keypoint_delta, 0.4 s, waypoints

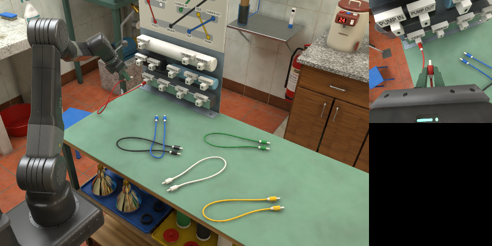R -255 810 1417, 39 87 31, 63 -1 -77, 16. Base. Camera 979, 1 60 80, 100 -2 0

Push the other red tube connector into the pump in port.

R514495570486498509474498539 B500500500
